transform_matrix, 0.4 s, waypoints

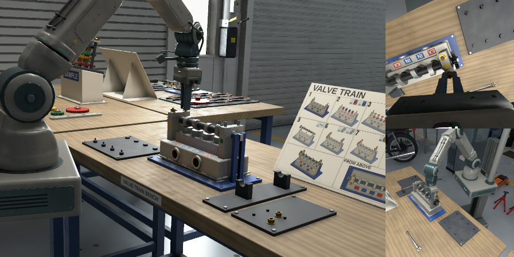R 539 276 997, 0 0 -100, -7 100 0, 12. Base. Camera 50 -1123 1244, 34 92 -21, 94 -34 4
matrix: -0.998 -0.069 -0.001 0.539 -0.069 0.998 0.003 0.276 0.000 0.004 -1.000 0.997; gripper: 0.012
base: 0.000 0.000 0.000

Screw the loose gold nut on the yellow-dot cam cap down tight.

matrix: -0.973 0.231 -0.004 0.539 0.231 0.973 0.011 0.277 0.007 0.010 -1.000 0.997; gripper: 0.000
base: 0.000 0.000 0.001
